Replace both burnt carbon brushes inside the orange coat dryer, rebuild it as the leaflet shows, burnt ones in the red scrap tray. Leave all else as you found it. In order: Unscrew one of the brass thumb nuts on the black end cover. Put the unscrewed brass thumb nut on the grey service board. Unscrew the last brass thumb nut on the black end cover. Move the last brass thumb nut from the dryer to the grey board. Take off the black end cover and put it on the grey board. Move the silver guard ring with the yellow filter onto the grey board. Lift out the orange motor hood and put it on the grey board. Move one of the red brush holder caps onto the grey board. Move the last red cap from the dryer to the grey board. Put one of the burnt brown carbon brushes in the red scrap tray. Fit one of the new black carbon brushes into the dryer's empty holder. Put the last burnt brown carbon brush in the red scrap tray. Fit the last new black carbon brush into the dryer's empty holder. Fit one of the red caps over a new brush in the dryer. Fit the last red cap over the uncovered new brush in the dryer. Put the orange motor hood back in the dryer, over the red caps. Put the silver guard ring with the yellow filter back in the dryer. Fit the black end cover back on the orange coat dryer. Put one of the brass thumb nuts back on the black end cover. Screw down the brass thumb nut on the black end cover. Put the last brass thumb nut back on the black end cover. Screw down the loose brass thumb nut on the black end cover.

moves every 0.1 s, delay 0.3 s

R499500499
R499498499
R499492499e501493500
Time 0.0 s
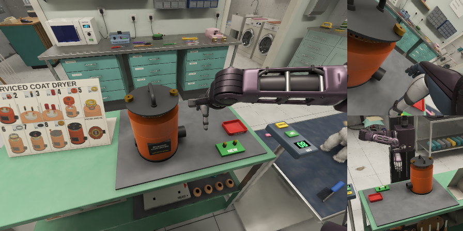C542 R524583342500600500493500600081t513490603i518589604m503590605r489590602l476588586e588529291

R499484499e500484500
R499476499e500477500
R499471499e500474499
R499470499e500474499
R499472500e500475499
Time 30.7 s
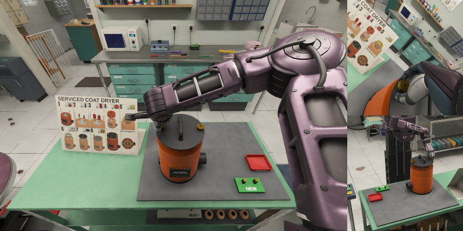C542 R487593340500600499517501598032t513517605i520562605m505562606r492534555l482532550e544520306

R499499499499561499500t500501500i499500500m500499500e440498484
R498499499500542500500t501508498i499498499m500497498r500500499e455498485
R497499499500519500500t503518495i499493498m500493497r500500498l501501498
Rt503525491i499488496m499487494r500500497
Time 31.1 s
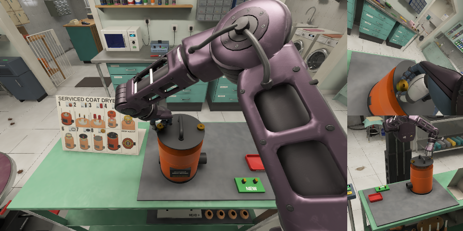C541 R488593340500600500585500553024t512519605i520556605m505556606r492534556l482532550e519515301

Ri499488496
R500499499500500500500t502518495i499490498m500489496r500500498l500500498
R500499499500490500500t502517495i499491498m501491497r500500498e508497501
R500499498500468500500r500500498l500500498e530498509
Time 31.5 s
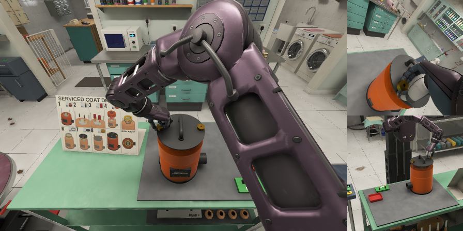C542 R487593340500600500592500538019t512523604i520556605m504555605r492534553l483533548e514515299

R499499499500448500500r500500498l500500498e548498512
R499499499500440501500t502518494r500500498
R499499499500438501500t502521493i498489497m499489496r500500498l500501498e556500507
R499499499500439500500t503524491i498488496m499488495r500501498e565514511
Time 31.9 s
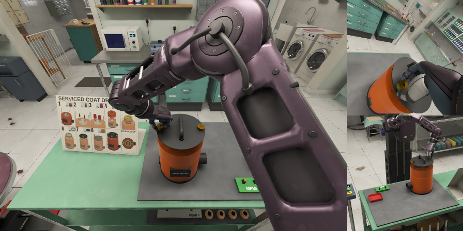C542 R487593340501600500573500569020t512523604i521556605m506555605r492533551l482533546e524514302

R499499499500439500500i498487496
R499499499500439501500l500501499
R499499498500442501500r500501499
R499499498500447500500t502522492i497488496m500489495e535509496
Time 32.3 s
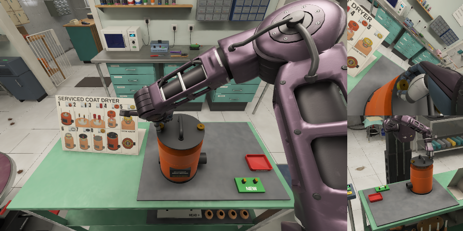C542 R487593340501600499498501600019t512523604i521556605m505554605r492534548l482534544e547517305

R499500498500452500500t502520493i497489496
R498499498500456500500t501518494m500490496r499501499
R498499499500458501500i498489497e521535507
R498499499500459500500t502520493i498488496m500489495e520554512
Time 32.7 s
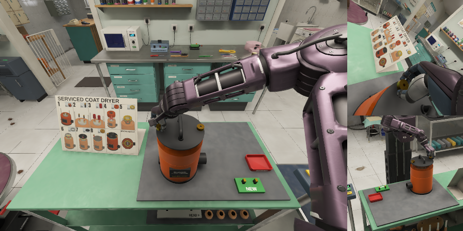C542 R487593340501600500431501573019t513524604i520556605m505555605r492535547l482535543e561522303

R499499499500455500500t503523492m500489495e513566514
R499499499500448500500e495561515
R499499499499442500500t501512497i500494499m500494498
R499499498500439500500t499500500i500499500m500500501e463523514
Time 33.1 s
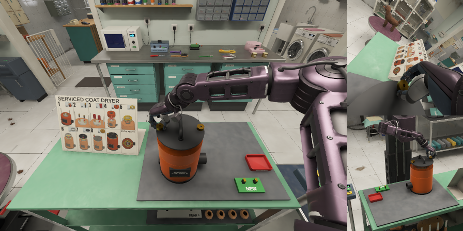C542 R487593340501600500403501524019t512523604i519556605m505554605r491536547l482535543e568539307

R499499498500463501500t499497500i500502500m500502500
R499500498501508500500t499496500i500504500m500504500e506494498
R500500498501543499500t500494500i500507500m500508500r500500501l500500501
R501499498501556500500i500504500m500506500r501497503l500500503e532472486
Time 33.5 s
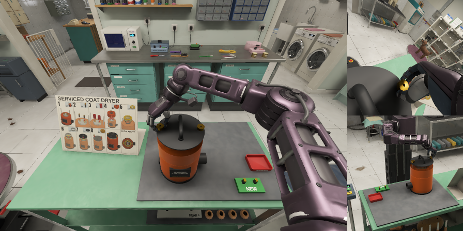C542 R487592340500600499410500456024t512520604i520557605m505556605r491536547l482535543e559551312

R500499498501556501500t501497500r500498505l500499503
R498499499500551501500r500499503l501498505
R497499498500547501500r500500502l501498503
R498499498500548500500r500500502l501499502e495485498
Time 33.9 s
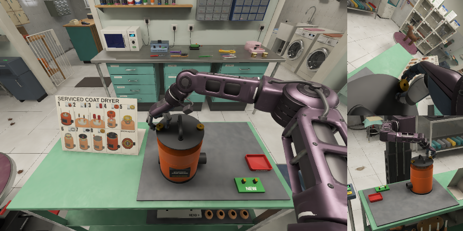C541 R487593340501600500404501526034t512515604i520562605m505563605r492533551l481534546e568542308

R498499498500552500500l500500502
R499499500501557501500r500500502
R498498500501560501500r500500502e461483507
R497499499501561500500e446466502
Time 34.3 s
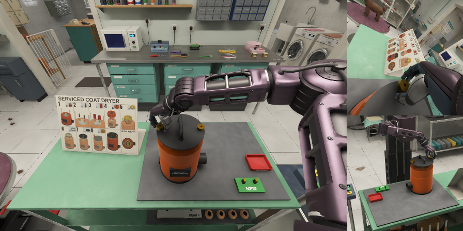C541 R487593340501600499433502574034t513515604i520562605m505563605r492533553l482533549e566534307

R498500498500563499500r500500501e430453493
R499500499500563498500t500505500i500495500m500495500e423453484
R500498499500564498500e423465480
R500498499501563499500t500505500i500495500m500495500e435486486
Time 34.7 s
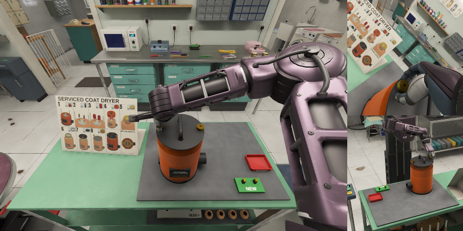C542 R487593340499600499507501600034t513515604i520562605m505563605r492533555l482533550e548523308

R500499499500563499500t500504500i500495500m500495500e438496485
R499500499500541499500t500499500i500499500m500499500e456498487
R498498499500497499500t501509498i500497499m500497498l501500499e498497498
R499499498500459500500t502519494i499492497m500492496r500500498l501500498e537497508
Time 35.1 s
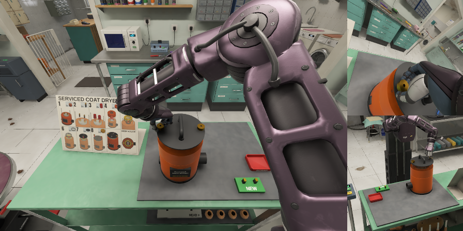C541 R488593340500600500580500560024t512520605i520557605m505557605r492533555l482533550e522515302

R501499498500442501500t502523492i499489496m500489495e553497510
R501499498500438501500t501523491i498489496m500488495r500500497l500500498e558501508
R500499498500437500500i498490497m500489496l500500498e563509508
R500498499500438500500r500500498
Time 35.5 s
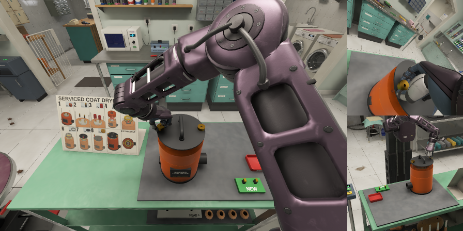C542 R487593340500600500558500582019t514523604i520555604m505556604r492533553l482533548e529514302

R500498499500438500500t499522492r500500498l501500498
R500499499500441500500i499489497r500500498e547511497
R500499499500447500500
R500499499500453501500r500501498l500500498
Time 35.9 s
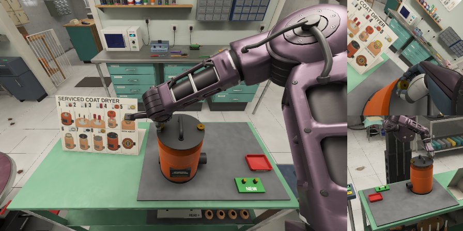C542 R487593340501600500478501598019t515524604i519555605m505556605r492533551l482533546e551518304

R499499500500457501500e523517501
R499499500500459501500e524535507
R499499500500460501500e522552512
R499499500500457500500t499522492r500501499l500501499e515564514
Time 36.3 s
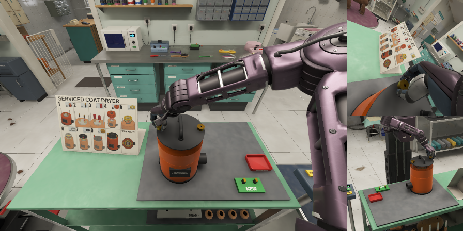C542 R487593340501600500423501563019t514524604i520555605m505556605r492534549l482533544e562522304

R499499500500450500500
R499499500500443500500t499514495i499494498m500493497
R499499500499439501500t500502500i500499500m500499500r500499501l500499501
R499499499499447501500t500498500i500502500m500502500e461511513
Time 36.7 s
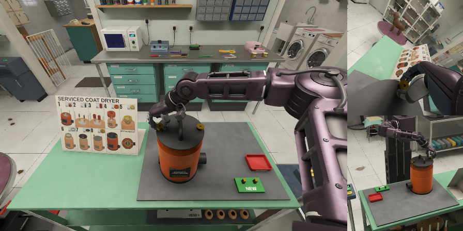C542 R487593340501600500401501510019t514524604i520555605m505556605r492535548l482534543e567543309

R498499499499468501500t500496500i500503500m500503500
Rt499494500i500506500m500506500r500500501l500500501
Rt498494500r500500503l500500501
Rm500503500l500501503
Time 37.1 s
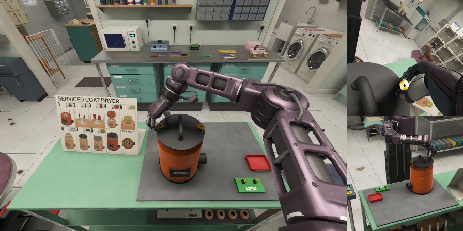C542 R487593340500600500417500445025t515520604i520558605m505559605r492534549l482533544e556550313

R499500499500501500500t499498500r500499503l500500503
R499500499500519499500t499500500r499501503
R499500499500541499500r499501503e532487490
R500499498501556500500r500501503l500500501
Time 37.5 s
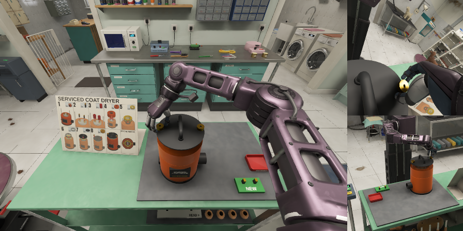C542 R487593340500600500417500445034t513516604i520562605m505563605r492533552l482534547e555550313

R500498498501560501500l500500501e529461483
R498498498500554501500l501500501e512451484
R497498498500548501500l501500502
R498499498500543501500e490458489
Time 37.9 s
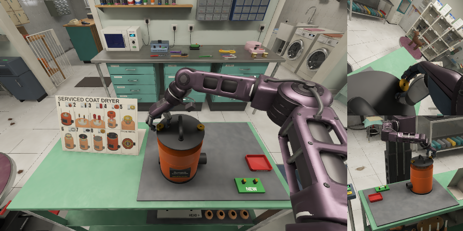C542 R487593340501600500401501515034t513516604i520562605m505563605r492534555l482533548e566541309

R499500497500542500500e491479495
R500500499500545500500e492500503
R499499500501549501500
R498499501501555501500
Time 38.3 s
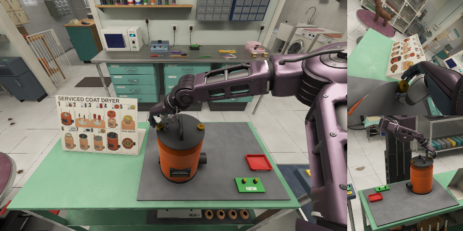C541 R487593340501600499426501568034t513516604i520562605m505563605r492534556l482533550e565525305

R497499500501559500500e455486506
R497499499500562499500e441476501
R498499499500563499500t500504500i500495500m500495500e431468492
R499500498500563499500e425468483
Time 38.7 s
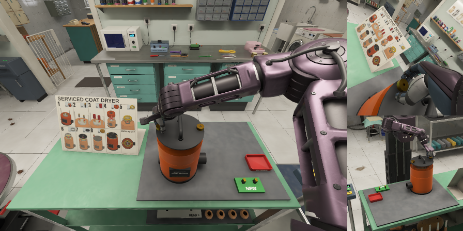C542 R487593340500600500481500598034t513516604i520562605m505563605r492534556l482533550e554525307

R500499499501563499500t500504500i500495500m500495500e434485486
R500498499500563499500t500504500i500495500m500495500e439496487
R499499498499551499500e448499486
R499499499500512499500t500501500i499500500m500500499e483496493
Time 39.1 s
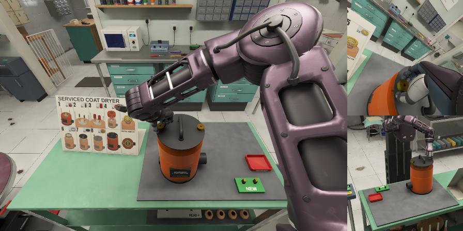C541 R487593340500600500568500573025t513520604i520557605m505557605r492534556l482533550e529515303

R499499499500470500500t502511497i499496498m500496498r500500498l500500499e526498506
R500499499500445501500t503520494i498490497m500491496l500500498
R500499499500439501500t503523492i498487496m500489496r500500497e555499507
R499499499500437500500t502523492l501500498e562509509
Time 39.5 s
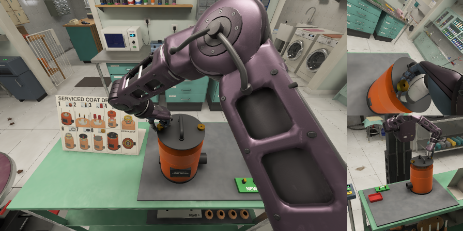C541 R488593340501600500577499564022t512521604i520556605m505556605r492534555l482533550e523514301

R498499499500437500500t502525491i499486496m499489496r500500498l501500498
R499499499500438500500t501524491r500500498
R499499498500441500500r500500498l500500498e549511497
R499499498500446500500r500500498l500500498
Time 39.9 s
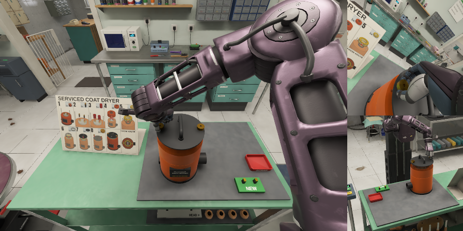C542 R487593340501600500503500600019t513523604i520555605m505554604r492534552l483533547e544516304

R499499498499453500500t502522493i497487496m500490496r499500498
R499499498499457501500t502520493i497488496r499500498l500500498
R498499499500460501500t502518494i498488496m500491496r500501498e522529506
R499498499500460501500t501516495i499489497m501492497l500501499
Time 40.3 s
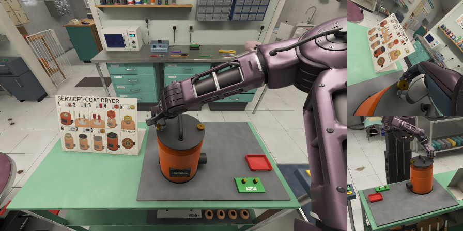C542 R487592340501600500430501572019t512523604i520555605m504554605r492534550l482533545e560520303

R500498499500459500500i499490497r500501499l500501499
R499499499500453500500
R499499499500447500500r499501499l500501499
R499498499500442500500m499492497
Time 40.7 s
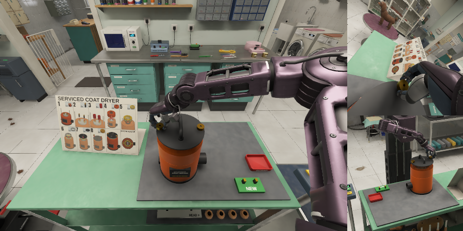C542 R487592340500600500403500525019t512523604i520555605m506554605r492535548l482534543e567533306

R499498498500441500500e461520515
R498498498500459501500
R499498498500480500500
hold
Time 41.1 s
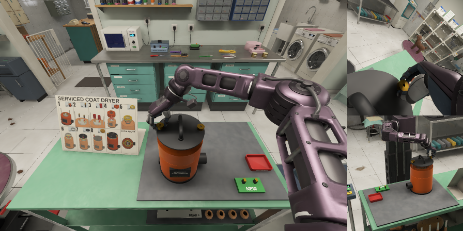C542 R487591340500600500412500452019t511523604i520555605m505554605r491536547l482535543e559547312

hold
R499500499
R499496499t503519494i498489496m500491496
R499488499e500489498
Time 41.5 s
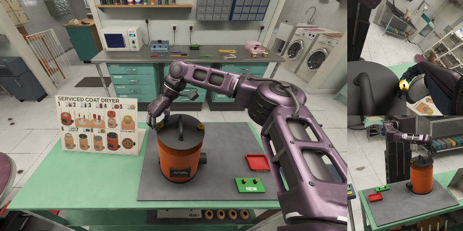C542 R487591340500600500417499444019t511523604i520555605m505554605r491536547l482535543e555547313

R502478499500501500500e502479496
R507470499500503500500e505474495
R520470499500504500500
R539480499500505500500
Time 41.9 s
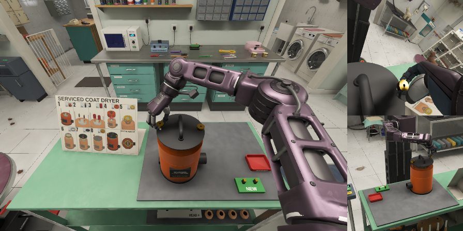C542 R488586340500600500416500445019t512522604i520555605m505554605r491536547l482535543e555544312

R555492499500505500500
R561498500500505500500
R562500499500505499500e543499479
R560500499500505499500e538488475
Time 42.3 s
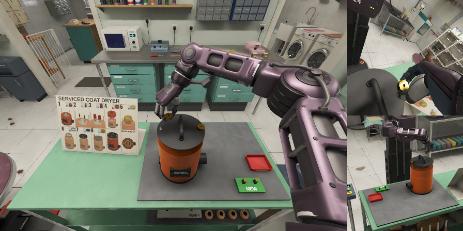C542 R501579340500600500413500450019t512522604i520555605m505554605r491536547l482535543e567539308

R560500498500505499500e533482474
R560502499500505500500e528481474
R559508499500505500500e525487476
R556517499500505499500e523499480
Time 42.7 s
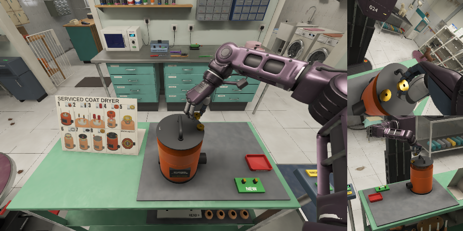C542 R528580340500600500410500457019t512522604i520555605m505554605r491536547l482535543e582536299

R549529498500506499500e522511484
R539542498500506499500e519519487
R526552497500506499500e514522492
R515557497500506499500e509526498
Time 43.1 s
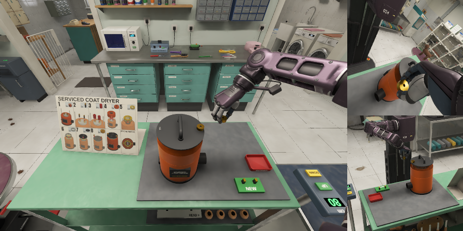C541 R547586340500600500407500463019t512522604i520555605m505554605r491536547l482535543e591535291

R508559497500505500500e507532500
R505561496500505500500e505535501
R505560496500505500500e503535501
R505561496501505499500
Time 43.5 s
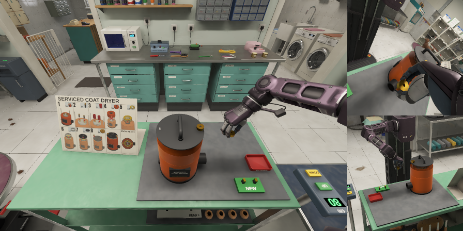C542 R555611339500600500404500471019t512522604i520555605m505554605r491536547l482535543e595545289

R504559497501505500500
R504559497501505500500
R504554497501505500500
R503544497501504499500
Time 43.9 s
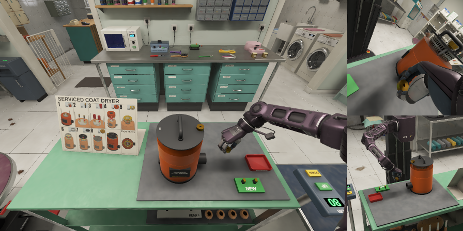C542 R557632338500600500403500477019t512522604i520555605m505554605r491536547l482535543e595559290

R501530497
R500514498500501500500
hold
hold
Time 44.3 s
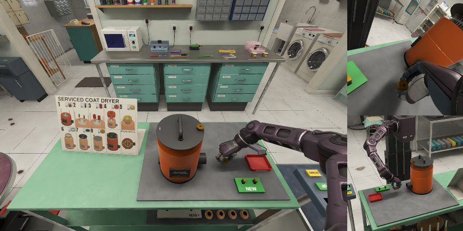C542 R559651337500600500402500482019t512522604i520555605m505554605r491536547l482535543e592569291

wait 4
R500498499
hold
hold
hold
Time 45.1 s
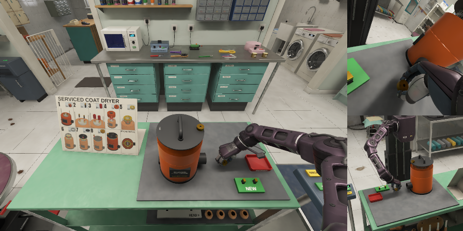C542 R559652337500600500402500482019t512522604i520555605m505554605r491536547l482535543e592570291

R499506499
R499512499
R499515499
R499514499t501515496i499492498m500494498
R498510499t500505499i500497499m500498499
